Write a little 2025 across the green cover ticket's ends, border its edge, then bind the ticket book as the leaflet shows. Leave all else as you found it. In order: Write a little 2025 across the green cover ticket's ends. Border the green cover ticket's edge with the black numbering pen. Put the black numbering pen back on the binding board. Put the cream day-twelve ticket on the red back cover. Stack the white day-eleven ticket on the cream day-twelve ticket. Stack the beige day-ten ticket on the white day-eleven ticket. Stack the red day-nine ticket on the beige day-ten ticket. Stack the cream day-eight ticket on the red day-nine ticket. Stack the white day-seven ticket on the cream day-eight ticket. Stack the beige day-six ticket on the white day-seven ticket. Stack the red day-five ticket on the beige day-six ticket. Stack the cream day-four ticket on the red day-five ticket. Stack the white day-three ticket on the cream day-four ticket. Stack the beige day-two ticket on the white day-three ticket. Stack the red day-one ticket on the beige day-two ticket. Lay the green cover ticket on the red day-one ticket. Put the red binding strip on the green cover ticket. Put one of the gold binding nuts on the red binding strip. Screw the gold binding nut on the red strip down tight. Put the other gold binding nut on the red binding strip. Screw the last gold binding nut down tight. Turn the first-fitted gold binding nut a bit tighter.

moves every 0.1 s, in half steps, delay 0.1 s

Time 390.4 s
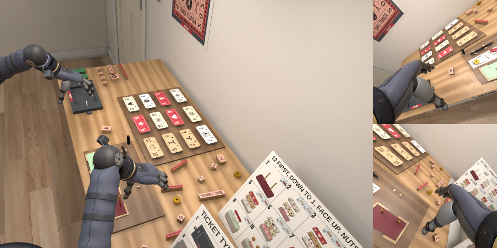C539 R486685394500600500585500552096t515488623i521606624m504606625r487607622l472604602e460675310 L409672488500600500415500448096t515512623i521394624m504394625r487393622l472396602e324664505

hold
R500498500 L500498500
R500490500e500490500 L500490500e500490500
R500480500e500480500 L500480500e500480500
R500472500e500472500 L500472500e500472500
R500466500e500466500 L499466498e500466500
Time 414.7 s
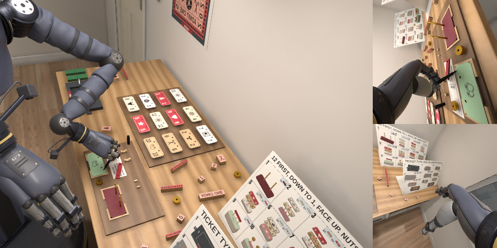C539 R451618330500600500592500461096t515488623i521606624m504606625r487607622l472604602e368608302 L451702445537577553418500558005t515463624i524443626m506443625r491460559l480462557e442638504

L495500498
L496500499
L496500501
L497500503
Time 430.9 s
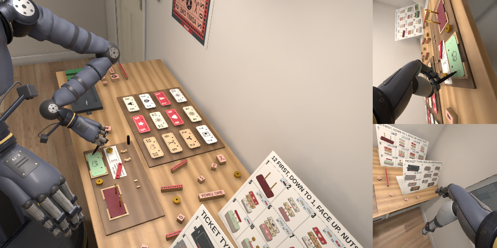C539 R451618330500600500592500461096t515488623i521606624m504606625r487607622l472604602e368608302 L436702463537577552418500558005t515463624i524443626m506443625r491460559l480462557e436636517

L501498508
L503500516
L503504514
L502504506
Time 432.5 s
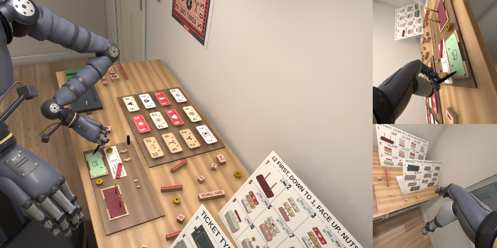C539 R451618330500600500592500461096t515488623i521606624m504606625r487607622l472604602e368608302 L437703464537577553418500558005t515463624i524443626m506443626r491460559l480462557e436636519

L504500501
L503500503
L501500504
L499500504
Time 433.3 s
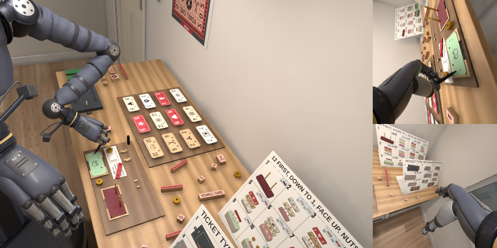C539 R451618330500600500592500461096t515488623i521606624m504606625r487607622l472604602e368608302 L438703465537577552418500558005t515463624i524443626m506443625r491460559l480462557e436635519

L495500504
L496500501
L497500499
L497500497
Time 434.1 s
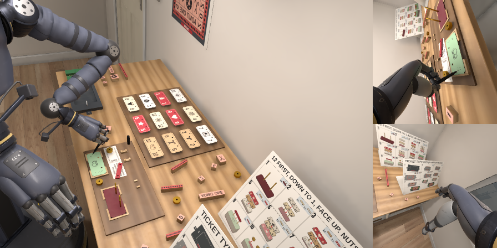C539 R451618330500600500592500461096t515488623i521606624m504606625r487607622l472604602e368608302 L436702465537577553418500558005t515463624i524443626m506443625r491460559l480462557e436635519

L507496502
L511498502
L509500501
hold
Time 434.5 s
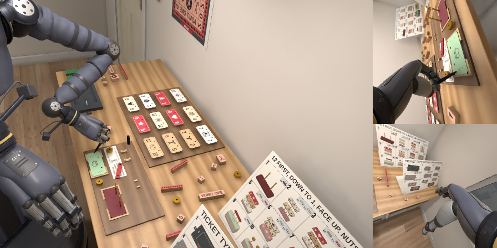C539 R451618330500600500592500461096t515488623i521606624m504606625r487607622l472604602e368608302 L438701465537577553418500558005t515463624i524443626m506443625r491460559l480462557e436634520

hold
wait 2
L501504502
L503506501
L503506501
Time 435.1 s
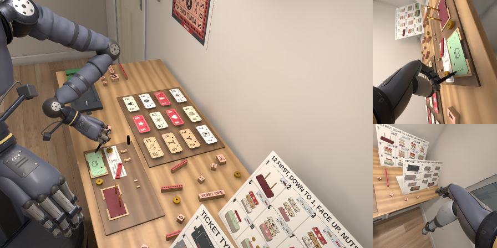C539 R451618330500600500592500461096t515488623i521606624m504606625r487607622l472604602e368608302 L438702465537577553418500558005t515463624i524443626m506443625r491460559l480462557e436634520

L501504502
L501502504
L502502506
hold
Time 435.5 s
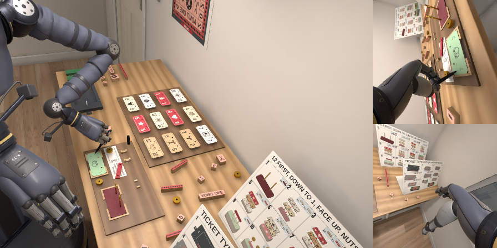C539 R451618330500600500592500461096t515488623i521606624m504606625r487607622l472604602e368608302 L439703466537577553418500558005t515463624i524443626m506443625r491460559l480462557e436634521

L503500501
L504500501
L504500499
L503500497
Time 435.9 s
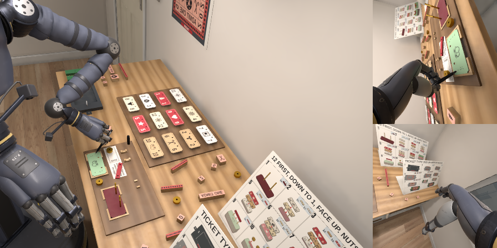C539 R451618330500600500592500461096t515488623i521606624m504606625r487607622l472604602e368608302 L439703466537577553418500558005t515463624i524443626m506443626r491460559l480462557e436633521

L501500496
L498500494
L498500494
L498500494
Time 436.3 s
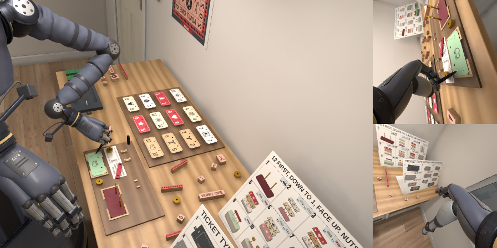C539 R451618330500600500592500461096t515488623i521606624m504606625r487607622l472604602e368608302 L439703465537577553418500558005t515463624i524443626m506443626r491460559l480462557e436634520

L498500494
hold
hold
L503500501
hold
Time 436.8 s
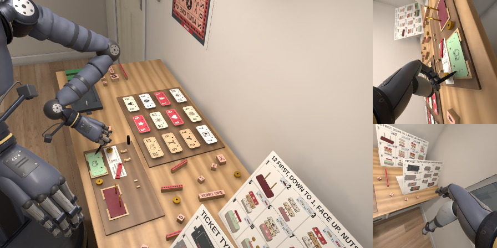C539 R451618330500600500592500461096t515488623i521606624m504606625r487607622l472604602e368608302 L439703464537577553418500558005t515463624i524443626m506443626r491460559l480462557e436634520

L505500502
L505498502
hold
L499496498
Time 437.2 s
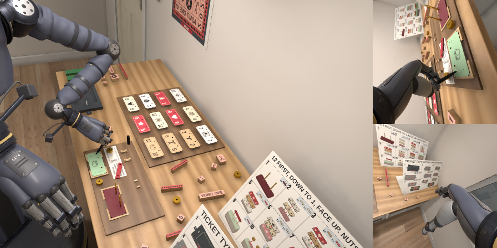C539 R451618330500600500592500461096t515488623i521606624m504606625r487607622l472604602e368608302 L440703465537577552418500558005t515463624i524443626m506443626r491460559l480462557e436634520

L499494498
L500494500
L503496509
L506500517e502486512
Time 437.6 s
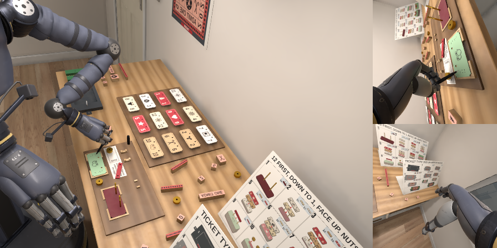C539 R451618330500600500592500461096t515488623i521606624m504606625r487607622l472604602e368608302 L440702465537577553418500558005t515463624i524443626m506443626r491460559l480462557e436633521

L505504513
L502504506
L501504502
L501504502
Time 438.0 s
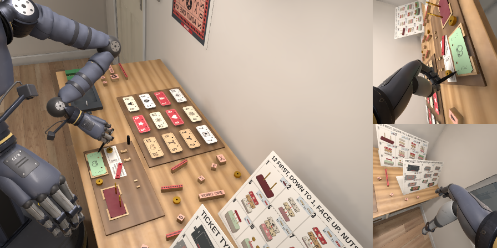C539 R451618330500600500592500461096t515488623i521606624m504606625r487607622l472604602e368608302 L441702467537577553418500558005t515463624i524443626m506443626r491460559l480462557e437632522

L498502501
L493502498
hold
L499500498
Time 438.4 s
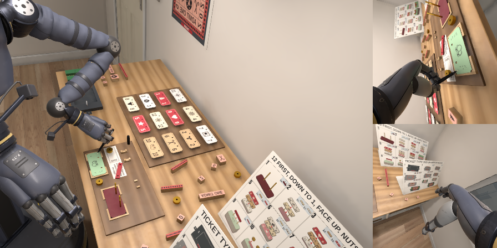C539 R451618330500600500592500461096t515488623i521606624m504606625r487607622l472604602e368608302 L440703467537577552418500558005t515463624i524443626m506443626r491460559l480462557e436633522

L501500496
L502500493
hold
L502498499
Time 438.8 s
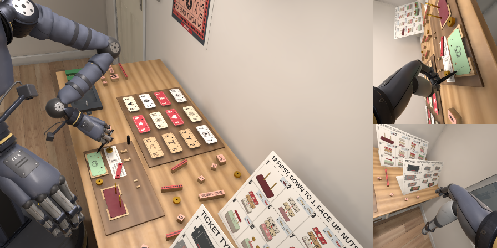C539 R451618330500600500592500461096t515488623i521606624m504606625r487607622l472604602e368608302 L440703466537577553418500558005t515463624i524443626m506443626r491460559l480462557e437633521

L503500501
L503500503
L503500503
L504500501
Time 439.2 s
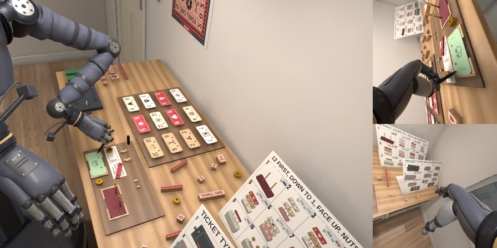C539 R451618330500600500592500461096t515488623i521606624m504606625r487607622l472604602e368608302 L441703466537577553418500558005t515463624i524443626m506443626r491460559l480462557e437632521

L504500499
L503500497
L501500496
L499500496
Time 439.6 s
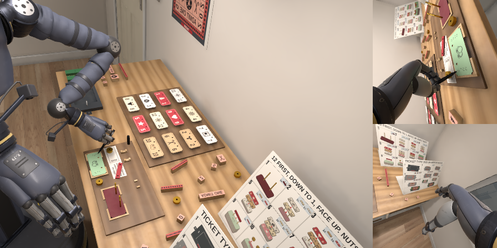C539 R451618330500600500592500461096t515488623i521606624m504606625r487607622l472604602e368608302 L442703466537577553418500558005t515463624i524443626m506443626r491460559l480462557e437632521

L497500497
L495500498
hold
L496500499
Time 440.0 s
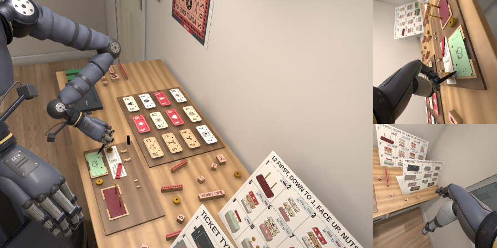C539 R451618330500600500592500461096t515488623i521606624m504606625r487607622l472604602e368608302 L441703465537577553418500558005t515463624i524443626m506443626r491460559l480462557e437633521

L496498499
L497496499
L499494498
L501494502
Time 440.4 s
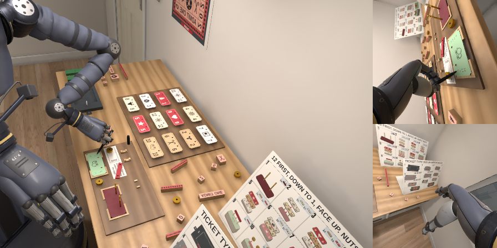C539 R451618330500600500592500461096t515488623i521606624m504606625r487607622l472604602e368608302 L440702465537577552418500558005t515463624i524443626m506443626r491460559l480462557e437633520

L507496514
L514498527
L512500521
hold
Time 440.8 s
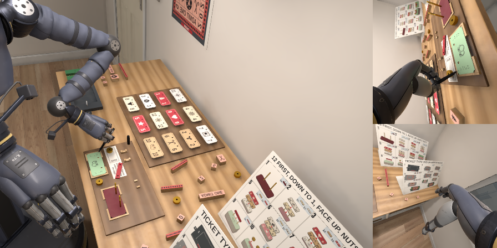C539 R451618330500600500592500461096t515488623i521606624m504606625r487607622l472604602e368608302 L442701469537577553418500558005t515463624i524443626m506443626r491460559l480462557e436630524

hold
hold
hold
hold
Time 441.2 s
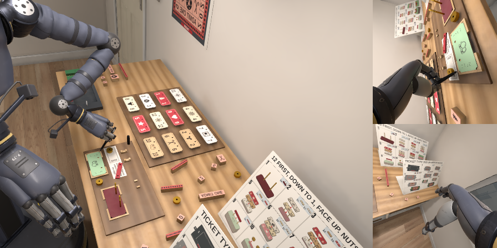C539 R451618330500600500592500461096t515488623i521606624m504606625r487607622l472604602e368608302 L443702469537577553418500558005t515463624i524443626m506443626r491460559l480462557e436630524

L501502502
L501504502
L501506502
L503506501
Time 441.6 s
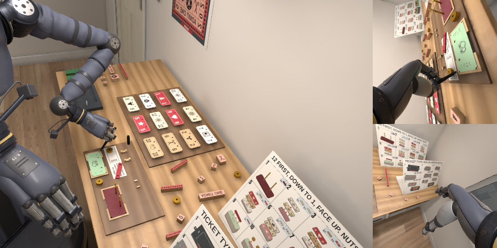C539 R451618330500600500592500461096t515488623i521606624m504606625r487607622l472604602e368608302 L443702469537577553418500558005t515463624i524443626m506443626r491460559l480462557e436630525

hold
hold
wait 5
L501500497
L502500493
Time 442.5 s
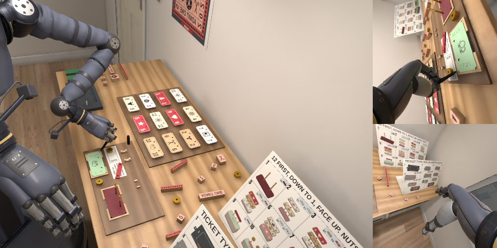C539 R451618330500600500592500461096t515488623i521606624m504606625r487607622l472604602e368608302 L443703469537577553418500558005t515463624i524443626m506443626r491460559l480462557e436630524

L505500490
L506500487
L507500485e509502484
L507500485e510502481
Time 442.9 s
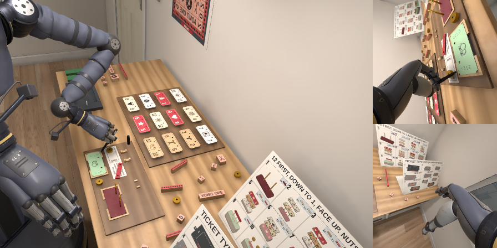C539 R451618330500600500592500461096t515488623i521606624m504606625r487607622l472604602e368608302 L444703467537577553418500558005t515463624i524443626m506443626r491460559l480462557e437631522

L507500485
L507500485
L505500485
L505500485
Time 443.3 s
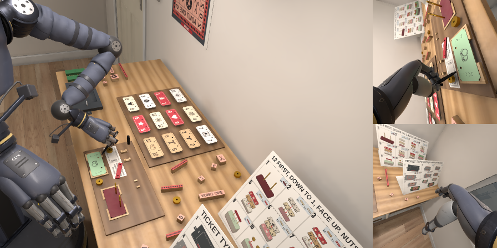C539 R451618330500600500592500461096t515488623i521606624m504606625r487607622l472604602e368608302 L446703463537577553418500558005t515463624i524443626m506443626r491460559l480462557e438632519

L507500485
L507500485
L507500485
L507500485
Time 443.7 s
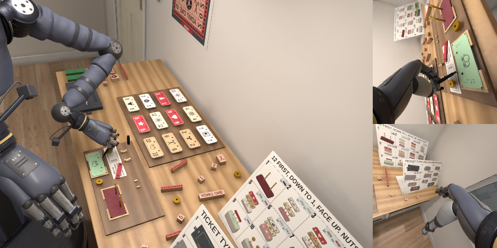C539 R451618330500600500592500461096t515488623i521606624m504606625r487607622l472604602e368608302 L447703460537577553418500558005t515463624i524443626m506443626r491460559l480462557e439633517

L505500485
L505500485
L507500485
L507500485
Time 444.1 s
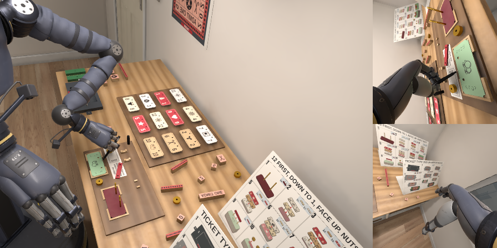C539 R451618330500600500592500461096t515488623i521606624m504606625r487607622l472604602e368608302 L449703457537577553418500558005t515463624i524443626m506443626r491460559l480462557e440634514

L507500485
L507500485
L507500485
L507500485
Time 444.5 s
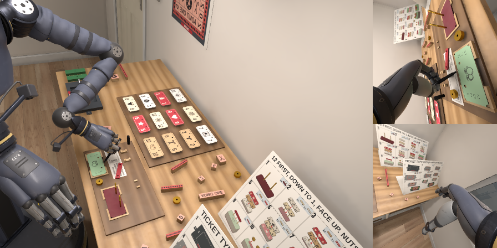C539 R451618330500600500592500461096t515488623i521606624m504606625r487607622l472604602e368608302 L450703453537577553418500558005t515463624i524443626m506443626r491460559l480462557e441635511

L505500485
L505500485
L507500485
L507500485
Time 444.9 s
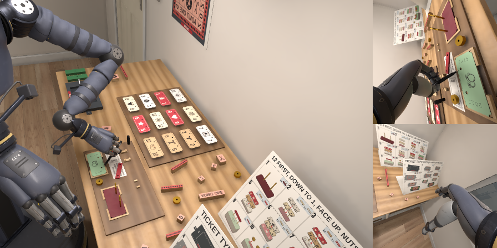C539 R451618330500600500592500461096t515488623i521606624m504606625r487607622l472604602e368608302 L452703450537577553418500558005t515463624i524443626m506443626r491460559l480462557e442635509

L507500485e507498485
L505500485
L505500485
L506500487
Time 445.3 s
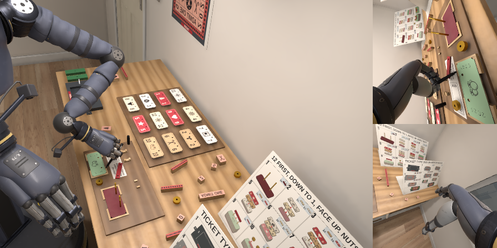C539 R451618330500600500592500461096t515488623i521606624m504606625r487607622l472604602e368608302 L453703447537577553418500558005t515463624i524444626m506443626r491460559l480462557e443636506

L507500489
L504500492
hold
hold
